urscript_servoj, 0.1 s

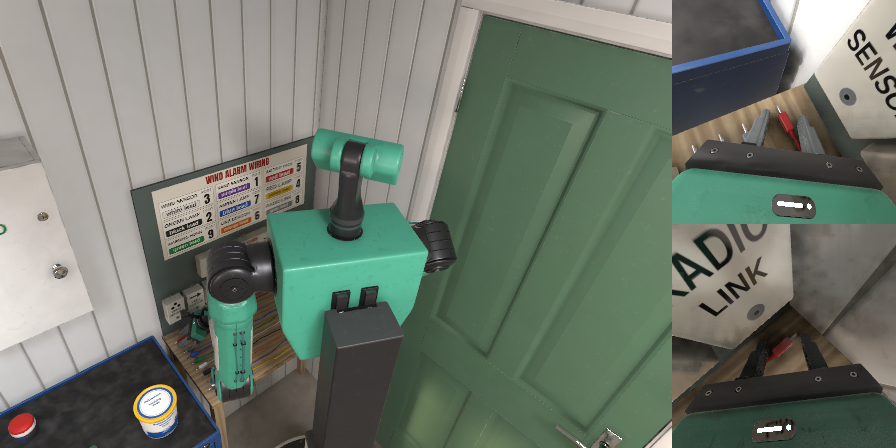R joints 34 -2 -38 34 -17 -34 58, 748 -119 16, 65 -9 -75, -13 -99 1, 49. L joints -3 2 3 81 -41 -70 92, 459 427 19, 15 65 -74, 99 -15 7, 42. Torso joints 931. Base. Camera -661 285 1342, 76 -28 -59, -28 -96 9
servoj([0.5983, -0.0275, -0.6664, 0.5948, -0.3039, -0.5951, 1.0171]) # right
rq_move(142) # right
servoj([-0.0572, 0.0375, 0.0609, 1.4171, -0.7129, -1.2152, 1.6045]) # left
rq_move(158) # left
set_torso([0.931])
set_base([0.000, 0.000, 0.0000])

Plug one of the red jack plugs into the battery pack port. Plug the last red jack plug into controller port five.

servoj([0.5859, -0.0196, -0.6634, 0.6191, -0.3068, -0.6097, 1.0208]) # right
rq_move(152) # right
servoj([-0.0573, 0.0367, 0.0605, 1.4181, -0.7131, -1.2167, 1.6038]) # left
rq_move(251) # left
set_base([0.000, 0.000, 0.0002])
